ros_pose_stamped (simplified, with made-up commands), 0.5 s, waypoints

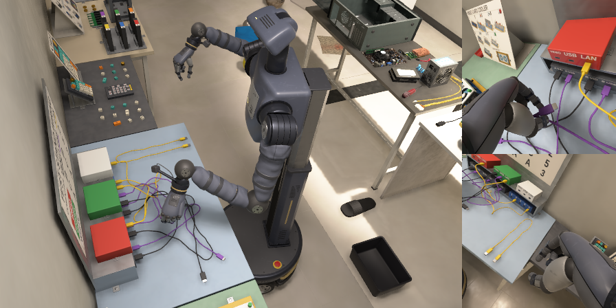R 366 -397 289, -7 18 -98, 90 43 1, 12, tips 15 27 125, 15 66 126, 6 43 74, -10 40 66, -21 39 59. L 468 293 150, 14 -12 -98, -34 -94 7, 4, tips 16 -33 124, 17 -59 125, 7 -45 63, -10 -43 56, -22 -42 51. Base. Camera 391 1131 1423, -12 -66 -74, -99 12 5
right_pose: {position: {x: 0.3660, y: -0.3967, z: 0.2895}, orientation: {x: -0.530, y: -0.843, z: -0.056, w: 0.077}}
right_gripper: {position: 0.0124}
right_thumb: {thumb_x: 0.0150, thumb_y: 0.0273, thumb_z: 0.1245}
right_index: {index_x: 0.0149, index_y: 0.0663, index_z: 0.1258}
right_middle: {middle_x: 0.0065, middle_y: 0.0431, middle_z: 0.0739}
right_ring: {ring_x: -0.0100, ring_y: 0.0400, ring_z: 0.0658}
right_little: {little_x: -0.0213, little_y: 0.0387, little_z: 0.0594}
left_pose: {position: {x: 0.4682, y: 0.2934, z: 0.1499}, orientation: {x: 0.981, y: -0.169, z: 0.081, w: 0.048}}
left_gripper: {position: 0.0036}
left_thumb: {thumb_x: 0.0162, thumb_y: -0.0334, thumb_z: 0.1239}
left_index: {index_x: 0.0167, index_y: -0.0589, index_z: 0.1248}
left_middle: {middle_x: 0.0069, middle_y: -0.0451, middle_z: 0.0628}
left_ring: {ring_x: -0.0100, ring_y: -0.0427, ring_z: 0.0559}
left_little: {little_x: -0.0219, little_y: -0.0418, little_z: 0.0506}
base: {forward: 0.0000, left: 0.0000, turn_left: 0.000}

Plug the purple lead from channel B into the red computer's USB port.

right_pose: {position: {x: 0.3659, y: -0.3967, z: 0.2890}, orientation: {x: -0.530, y: -0.843, z: -0.056, w: 0.078}}
right_gripper: {position: 0.0129}
right_thumb: {thumb_x: 0.0152, thumb_y: 0.0273, thumb_z: 0.1245}
right_index: {index_x: 0.0143, index_y: 0.0667, index_z: 0.1258}
right_middle: {middle_x: 0.0064, middle_y: 0.0436, middle_z: 0.0736}
right_ring: {ring_x: -0.0100, ring_y: 0.0399, ring_z: 0.0658}
right_little: {little_x: -0.0210, little_y: 0.0388, little_z: 0.0594}
left_pose: {position: {x: 0.5065, y: 0.3160, z: 0.1434}, orientation: {x: 0.991, y: 0.073, z: 0.113, w: -0.008}}
left_gripper: {position: 0.0000}
left_thumb: {thumb_x: 0.0177, thumb_y: -0.0486, thumb_z: 0.1189}
left_index: {index_x: 0.0186, index_y: -0.0445, index_z: 0.1191}
left_middle: {middle_x: 0.0068, middle_y: -0.0449, middle_z: 0.0633}
left_ring: {ring_x: -0.0101, ring_y: -0.0429, ring_z: 0.0557}
left_little: {little_x: -0.0215, little_y: -0.0418, little_z: 0.0505}
base: {forward: 0.0000, left: 0.0000, turn_left: -0.001}
